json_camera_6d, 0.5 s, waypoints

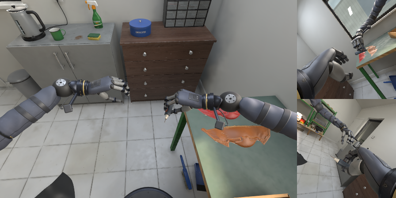R 93 46 577, -52 43 74, -80 -55 -24, 15, tips 17 34 126, 23 66 124, 4 62 121, -10 40 66, -21 39 59. L -111 -9 577, 65 40 64, -74 53 42, 41, tips 15 -19 124, 21 -74 126, 4 -75 125, -13 -75 122, -27 -77 110. Base. Head 0 50. Camera 1421, 0 -64 -77
{"right": {"position": [0.093, 0.046, 0.577], "rotation": [-0.303, 0.719, -0.625, -0.799, -0.549, -0.243], "gripper": 0.015, "thumb": [0.017, 0.034, 0.126], "index": [0.023, 0.066, 0.124], "middle": [0.004, 0.062, 0.121], "ring": [-0.010, 0.040, 0.066], "little": [-0.021, 0.039, 0.059]}, "left": {"position": [-0.111, -0.009, 0.577], "rotation": [0.175, 0.748, -0.640, -0.737, 0.530, 0.419], "gripper": 0.041, "thumb": [0.015, -0.019, 0.124], "index": [0.021, -0.074, 0.126], "middle": [0.004, -0.075, 0.125], "ring": [-0.013, -0.075, 0.122], "little": [-0.027, -0.077, 0.110]}, "base": [0.000, 0.000, 0.000], "head": [-0.002, 0.874]}

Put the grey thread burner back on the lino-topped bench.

{"right": {"position": [0.009, 0.042, 0.576], "rotation": [0.027, 0.766, -0.642, -0.707, -0.439, -0.554], "gripper": 0.000, "thumb": [0.018, 0.066, 0.113], "index": [0.022, 0.052, 0.119], "middle": [0.005, 0.050, 0.115], "ring": [-0.010, 0.040, 0.067], "little": [-0.021, 0.039, 0.060]}, "left": {"position": [-0.034, -0.014, 0.586], "rotation": [0.007, 0.764, -0.645, -0.708, 0.459, 0.537], "gripper": 0.041, "thumb": [0.015, -0.019, 0.124], "index": [0.021, -0.075, 0.126], "middle": [0.004, -0.076, 0.125], "ring": [-0.013, -0.075, 0.122], "little": [-0.027, -0.077, 0.110]}, "base": [0.000, 0.000, 0.000], "head": [-0.003, 0.874]}
